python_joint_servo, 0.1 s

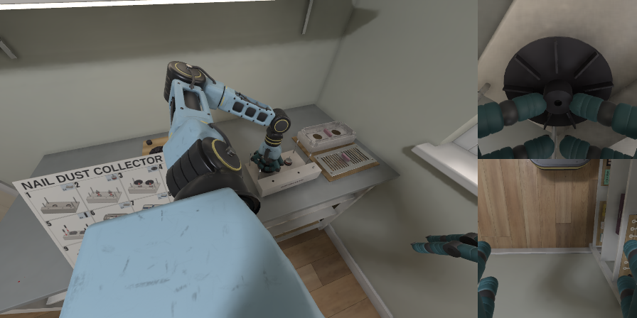R joints 108 22 -87 99 108 -97 -12, 411 -21 275, 0 0 -100, 0 100 0, 112, tips 19 -66 131, 19 66 131, -19 66 131, -19 -66 131. L joints 41 100 -66 114 96 -71 145, 307 437 42, -14 -12 -98, 68 -74 -1, 15, tips 19 16 109, 19 -16 108, -19 -10 106, -19 10 105. Torso joints 701. Base. Head 72 49. Camera 77 76 578, 20 63 -75, 95 -30 0
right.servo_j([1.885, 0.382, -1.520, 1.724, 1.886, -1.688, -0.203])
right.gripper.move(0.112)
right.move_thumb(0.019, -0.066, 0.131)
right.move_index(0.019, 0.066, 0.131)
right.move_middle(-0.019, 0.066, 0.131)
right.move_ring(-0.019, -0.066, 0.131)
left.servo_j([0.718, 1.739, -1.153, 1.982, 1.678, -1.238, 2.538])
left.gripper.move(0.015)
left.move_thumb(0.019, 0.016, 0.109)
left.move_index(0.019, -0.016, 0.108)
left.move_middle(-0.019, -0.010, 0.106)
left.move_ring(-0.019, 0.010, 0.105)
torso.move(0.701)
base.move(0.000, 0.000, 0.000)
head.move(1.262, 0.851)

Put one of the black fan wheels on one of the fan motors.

left.servo_j([0.705, 1.729, -1.167, 1.975, 1.661, -1.210, 2.540])
left.gripper.move(0.001)
left.move_thumb(0.019, 0.012, 0.106)
left.move_index(0.019, -0.009, 0.104)
left.move_ring(-0.019, 0.010, 0.106)
